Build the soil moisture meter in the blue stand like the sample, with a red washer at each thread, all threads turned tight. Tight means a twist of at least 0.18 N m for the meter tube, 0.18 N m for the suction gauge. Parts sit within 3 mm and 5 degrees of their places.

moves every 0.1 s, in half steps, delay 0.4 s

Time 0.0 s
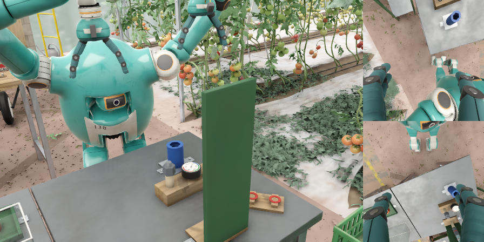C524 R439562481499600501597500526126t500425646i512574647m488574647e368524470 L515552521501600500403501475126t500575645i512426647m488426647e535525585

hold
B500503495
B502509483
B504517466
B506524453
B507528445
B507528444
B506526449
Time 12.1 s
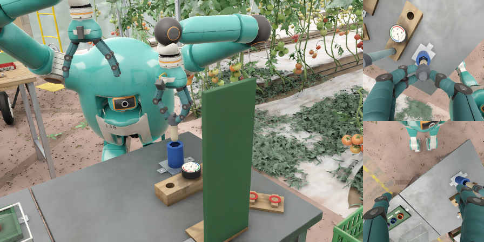C524 R434562477500600501600500500126t500425646i512574647m488574647e363525486 L491592464500600500408500540022t500519645i512480646m488482646e555542502

L500528500t500490497
L501516502
hold
hold
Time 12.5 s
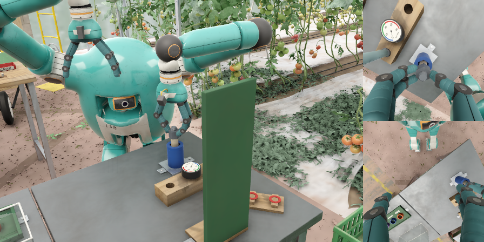C524 R434562477500600501600500500126t500425646i512574647m488574647e363525486 L491603464500600500408500539022t500520645i512480646m488482646e556544501

hold
L499500498
L499502498
L499506498
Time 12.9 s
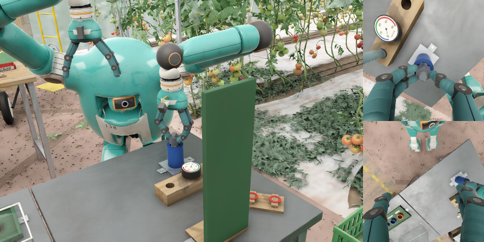C524 R434562477500600501600500500126t500425646i512574647m488574647e363525486 L491607464500600500408500539022t500520645i512480646m488482646e556546501

L500508500
L500510500
L500512500
L500512500t500489496
Lt500490496m500506498
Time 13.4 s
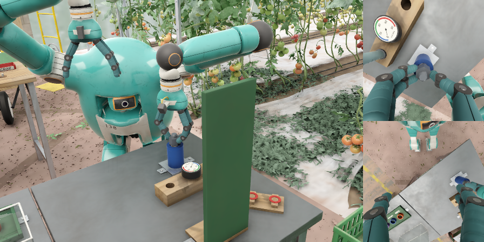C524 R434562477500600501600500500126t500425646i512574647m488574647e363525486 L491607464500600500408500538022t500520645i512480646m488482646e556546500

hold
Lt500489496i500510497m500508498
Lt500490496i500509497m500506498
Lt500491497i500508498
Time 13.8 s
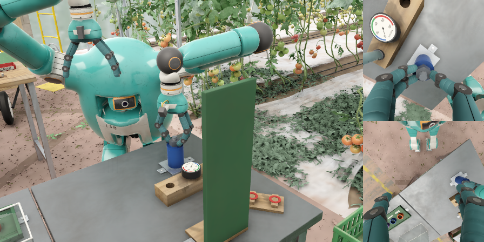C524 R434562477500600501600500500126t500425646i512574647m488574647e363525486 L491610464500600500408500538022t500520645i512480646m488482646e556547500

Lt500500501i500500501m500498501
Lt500519506i500483505m500481505
L500502500t500536505i500459503m500465505
Lt500548500i500452500m500459502
Lt500538495i500467497m500467498
Li500481496m500477496
Lt500510497i500490497m500485496
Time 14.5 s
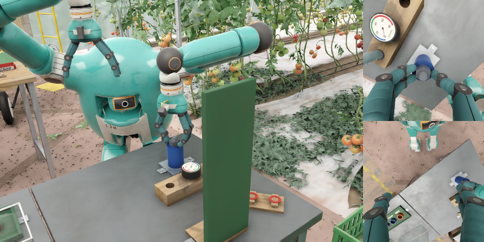C524 R434562478500600501600500500126t500425646i512574647m488574647e363525486 L491610464500600500408500538039t500529649i512472650m488473649e556547500

Lt500503499i500494498
Lt500502500
L500494500500498500500t500496500i500503500m500502499
L500470500500496500500t500488500i500512500m500511500
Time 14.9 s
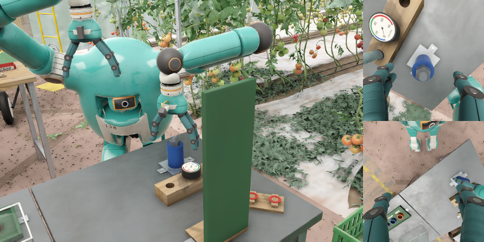C524 R434562477500600501600500500126t500425646i512574647m488574647e363525486 L491610464500600500408500538124t500572646i512430648m488433649e556547500

L504444499500488500500
L525424496500458500500t500490499i500510499m500510499
L548418494500428500500t500493499i500510499m500510499e515482536
L567418486500414500500t500495499i500511499m500510499e519486541
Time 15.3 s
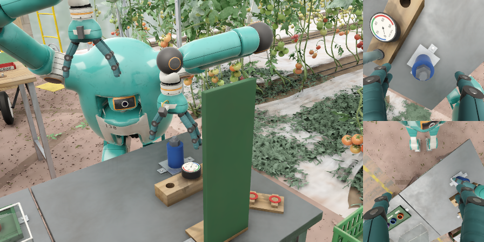C524 R434562477500600501600500500126t500425646i512574647m488574647e363525486 L491609464500600500407500538126t500572646i512429647m488429647e556547500

L581424478502410499500t500495500i500512500m500512500e520494535
L589438465502408499500t500494500i500513497m500512498e514498525
L594452451500402497500t500492500i500513492m500513494
L592476439500400497500t500492500i500513487m500513489
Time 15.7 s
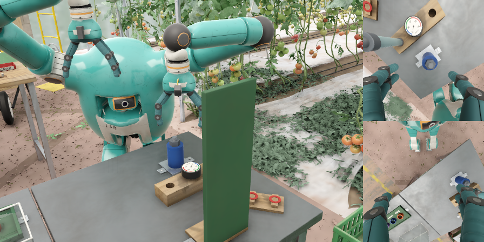C524 R434562477500600501600500500126t500425646i512574647m488574647e363525486 L498593463500600499400500500098t500559646i512444647m488443647e558543505

L589498429500400497500t500491499i500512487m500513486
L579524419500398497500t500491496i500511492m500511490
L562544417499398498500t500491492i500504497m500505495e483504468
L551564418498398497500t500491488i500503499m500502498e479502466
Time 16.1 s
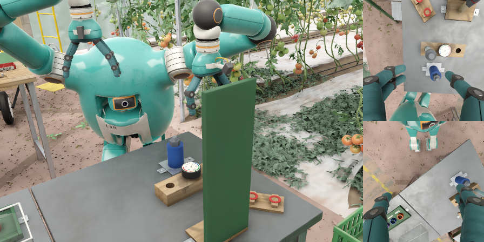C524 R434562477500600501600500500126t500425646i512574647m488574647e363525486 L518580455499600500424500434075t500551646i512460641m488459643e561543511

L539578420498400497500t500489487i500502499m500503499
L527590427498404497500t500490491
L519596435499406498500t500496500m500501500
L510594450499410498500t500501505i500505499m500504499
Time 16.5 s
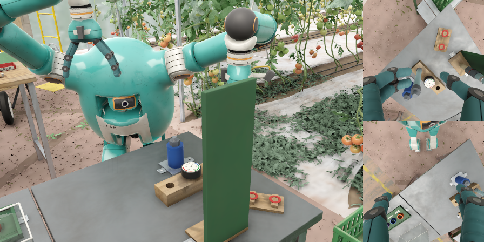C524 R434562477500600501600500500126t500425646i512574647m488574647e363524486 L534586438499600501492501400052t500540640i512471631m488471631e559544506

L505586464499416498500t500502501i500501500m500501500
L503572480497438500500t500499497e492516483
L500558493497462500500t500498496
L497534500499480498500t500498498
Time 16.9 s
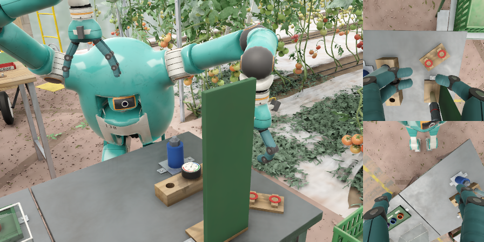C524 R434562477500600501600500500126t500425646i512574647m488574647e363524486 L540605423499600501561501421040t500530631i512473630m488473630e554548496

Lt500497499
Lm500499500
L500500500
L500500500498500501500
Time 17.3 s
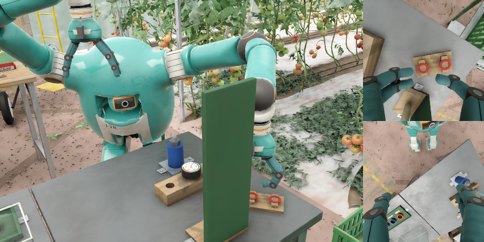C524 R434562477500600501600500500126t500425646i512574647m488574647e363524486 L540620419500600501587501452039t500530630i512474630m488474630e552552492

L500504500498488501500
L497508500500474500500
L496516501500472500500
L497522500498478501500
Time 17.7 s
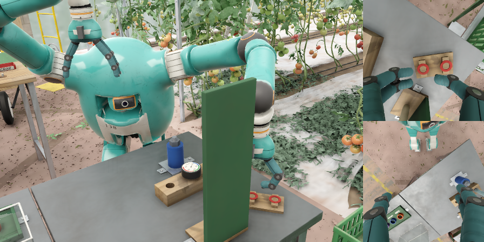C524 R434562477500600501600500500126t500425646i512574647m488574647e363524486 L540620419500600500588500453037t500528629i512474630m488474630e552553491

L500526500500486500500
L500528500
L500524500
L500518500
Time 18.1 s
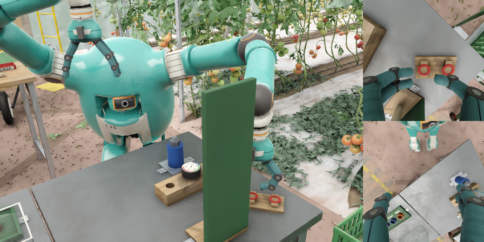C524 R434562477500600501600500500126t500425646i512574647m488574647e363524486 L539623419500600500595500468037t500528629i512474630m488474630e552553491

hold
L500502500
hold
hold
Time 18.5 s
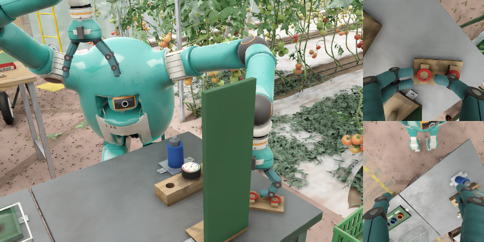C524 R434562477500600501600500500126t500425646i512574647m488574647e363524486 L540628419500600500596500472037t500528629i512474630m488474630e552555491

Lt500495500i500505500m500505500
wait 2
Lt500497500i500505500m500505500
Li500505500m500505500
Lt500498500i500505500
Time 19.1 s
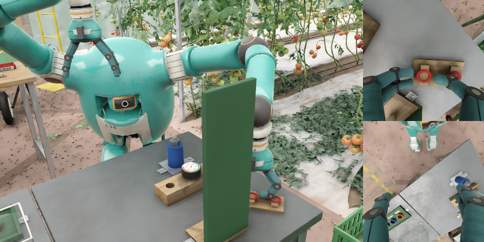C524 R434562477500600501600500500126t500425646i512574647m488574647e363524486 L540629419500600500596500472033t500525629i512476630m488475630e552556491

Lt500497500i500505500m500505500
Lt500496500i500505500m500505500
Lt500501500i500500501m500500501
Lt500498498i500501499m500501499
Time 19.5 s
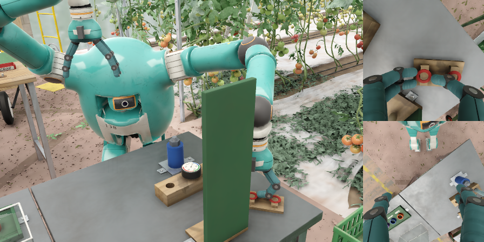C524 R434562477500600501600500500126t500425646i512574647m488574647e363524486 L540629419500600500596500472023t500522629i512482630m488481630e552556491

L500502500t500496497i500502498m500502498
Lt500495497i500504497m500504497
L500490500i500504498m500504498
L500472500t500494497i500505498m500505498
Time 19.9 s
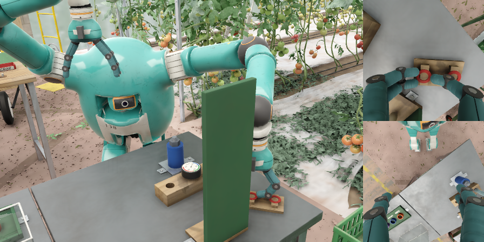C524 R434562477500600501600500500126t500425646i512574647m488574647e363524486 L540629419500600500596500472021t500521630i512484631m488483631e552556491

L502450506
L506432518500496500500
L510420540500494500500
L517414565500494500500
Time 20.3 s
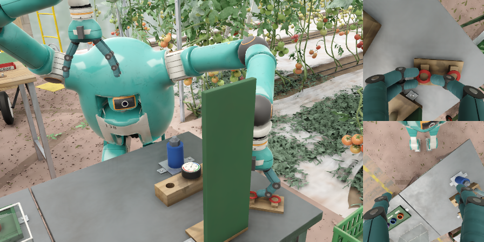C524 R434562477500600501600500500126t500425646i512574647m488574647e363524486 L540628419500600500596500472021t500521629i512484630m488483630e552555491

L518420587500494500500
L513432603500494500500
L501444610501494502500
L488454613503494500500
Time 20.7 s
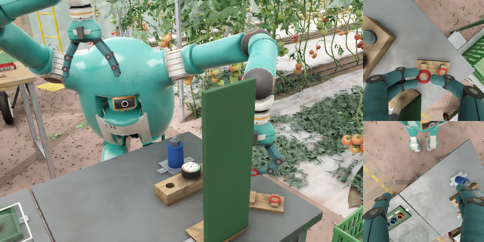C524 R434562477500600501600500500126t500425646i512574647m488574647e363524486 L541612425500600500597500475020t500521629i512484631m488483631e555551496

L465462610503494500500
L437470601501494502500
L411480581501494502500
L390492554503494500500
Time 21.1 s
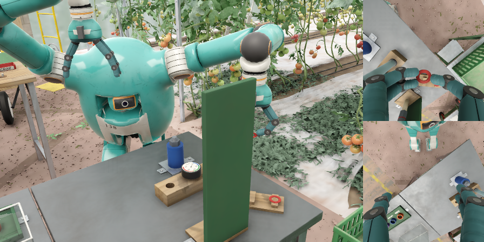C524 R434562478500600501600500500126t500425646i512574647m488574647e363524486 L543598448500600499598500479020t500521629i512484631m488483631e566550516

L377502526503494500500
L371510503503494500500
L377516488502494503500e450468415
L390524478502494503500e447476417
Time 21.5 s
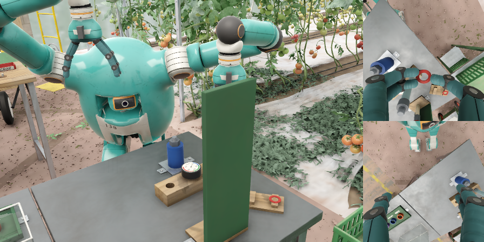C524 R434562478500600501600500500126t500425646i512574647m488574647e363524486 L528592468500600498599500483020t500521629i512484631m488483631e571553527

L416534479501494502500
L445542484
L473536491
L492518496
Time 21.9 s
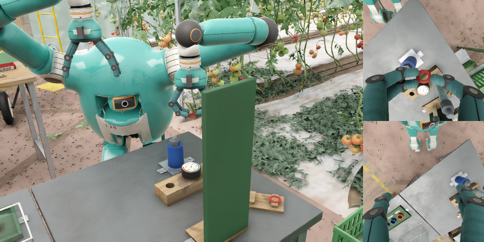C524 R434562477500600501600500500126t500425646i512574647m488574647e363524486 L505594468501600499599499487020t500521629i512484631m488483631e564546513

hold
L500500500
hold
L499508498
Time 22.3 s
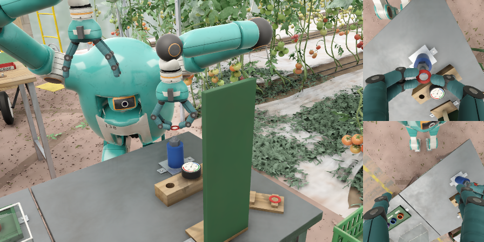C524 R434562477500600501600500500126t500425646i512574647m488574647e363524486 L492602464501600500600499490020t500521629i512484631m488483631e556544502

L498522497
L498528497
L499528498
L498522501
L500516500
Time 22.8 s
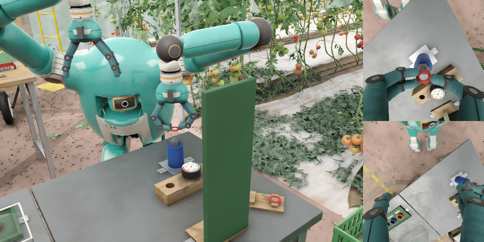C524 R434562477500600501600500500126t500425646i512574647m488574647e363524486 L492603464500600499599500490020t500521629i512484631m488483631e556544501

L500512500
L500508500
L500504500
L500502500
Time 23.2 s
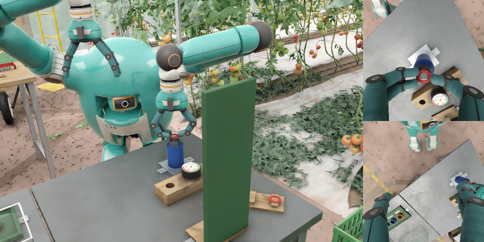C524 R434562477500600501600500500126t500425646i512574647m488574647e363525486 L491608464500600499599500490020t500521629i512484631m488483631e556546500

hold
hold
Li500504499m500504499
Lt500499504i500500503m500498505
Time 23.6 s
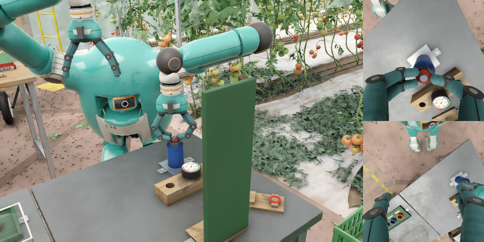C524 R434562477500600501600500500126t500425646i512574647m488574647e363525486 L491610464500600500599500490020t500521629i512484631m488483631e556547500

Lt500518516i500479516m500479516
Lt500538518i500456517m500456517
Lt500552513i500447511m500449510
Lt500539504i500462501m500463501
hold
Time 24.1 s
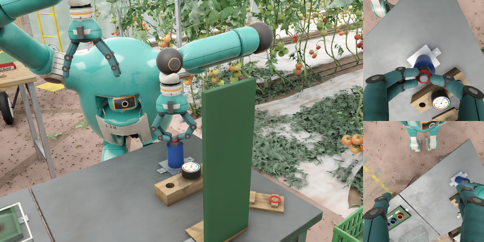C524 R434562477500600501600500500126t500425646i512574647m488574647e363525486 L491610464500600499599500490020t500520630i512484632m488483632e556547500

Lt500509498i500493498m500493498
hold
L500496500t500498499i500503499m500503499
L500482500t500489500i500512500m500512500
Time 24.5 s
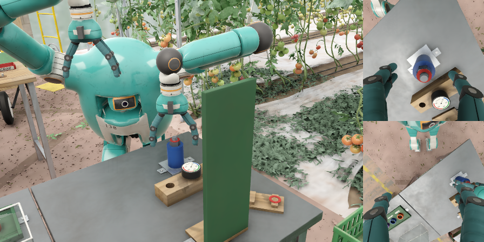C524 R434563477500600501600500500126t500425646i512574647m488574647e363525486 L491610464500600500600500490116t500566648i512433649m488433649e556547500

L502464499500498500500t500489500
L506452495500496500500t500490499i500511499m500511499
L514444489500492500500t500493499i500511499m500510499e501482514
L523438485500490500500t500494500i500511500m500511500
